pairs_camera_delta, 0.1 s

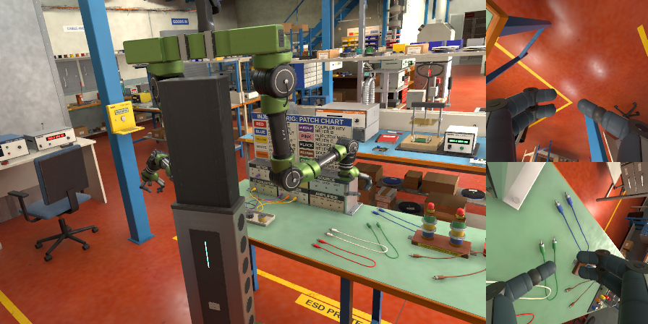R 550 139 1531, 66 73 20, 75 -64 -15, 27, tips 0 -23 129, 12 21 130, -12 22 130. L -490 167 1862, 6 82 57, -99 11 -5, 27, tips 0 22 130, 12 -22 131, -12 -21 131. Base. Camera 838, -9 -94 -33

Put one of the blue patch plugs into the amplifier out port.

R: position x=+11 y=-1 z=+10 rotation rx=+8.2 ry=+17.9 rz=+9.0 grip=+1 thumb thumb_x=+0 thumb_y=+0 thumb_z=+0 index index_x=+0 index_y=+0 index_z=+0 middle middle_x=+0 middle_y=+1 middle_z=+0 | L: grip=-1 thumb thumb_x=+0 thumb_y=+0 thumb_z=+0 index index_x=+0 index_y=+0 index_z=+0 middle middle_x=+0 middle_y=+0 middle_z=+0 | base forward=+0 left=+0 turn_left=+0.0
